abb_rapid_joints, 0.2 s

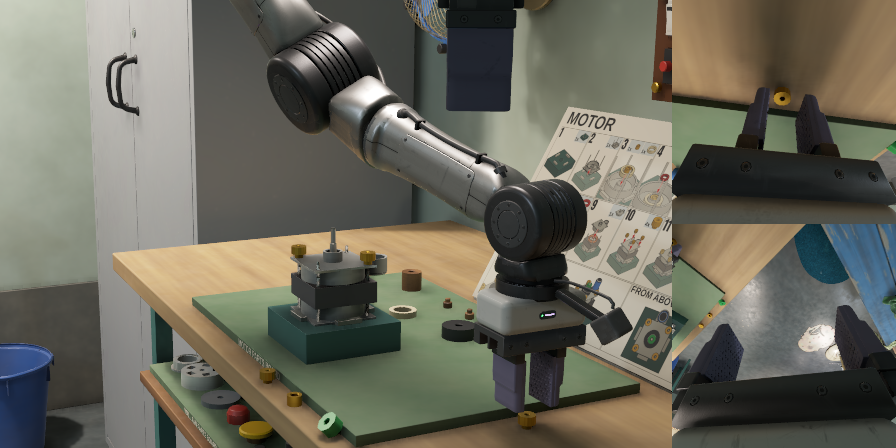R joints 52 61 -60 122 73 -95 55, 419 -300 361, 0 0 -100, 0 -100 0, 94. L joints 33 -2 -58 51 28 -74 -14, 485 -12 38, -1 0 -100, -86 -51 1, 29. Torso joints 590. Base. Camera 400 -1014 418, -10 97 -21, 99 10 0
T_ROB_R: MoveAbsJ [51.7,61.3,-60.2,122.0,72.7,-95.0,55.3], vmax, fine, tool0;
T_ROB_R: g_MoveTo 94.0;
T_ROB_L: MoveAbsJ [33.5,-2.1,-57.6,51.2,28.2,-74.4,-14.5], vmax, fine, tool0;
T_ROB_L: g_MoveTo 29.5;
Set_torso [590.2];
Set_base [0.0,0.0,0.0];

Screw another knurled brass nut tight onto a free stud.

T_ROB_L: MoveAbsJ [33.6,-2.1,-57.7,50.9,28.0,-73.9,-14.5], vmax, fine, tool0;
